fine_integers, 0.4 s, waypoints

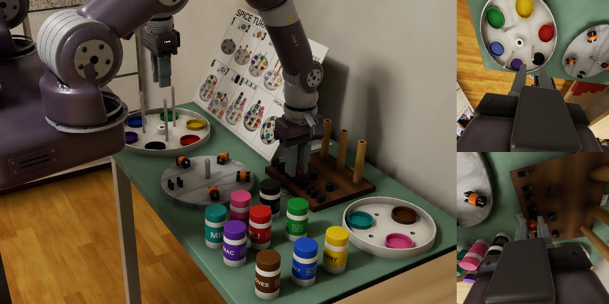R 516 -214 55, 1 0 -100, 99 -17 1, 21. L 399 145 176, 0 0 -100, -17 -99 0, 28. Base. Camera -275 -1000 704, 53 69 -48, 79 -61 0
51627,-21428,5481,24018,20185,138,2083,39949,14473,17584,31263,-2624,-25,2762,0,0,0

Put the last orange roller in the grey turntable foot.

48019,-19066,7562,26477,16839,123,1684,40516,14469,15265,31025,-4809,-11,2762,7,5,1
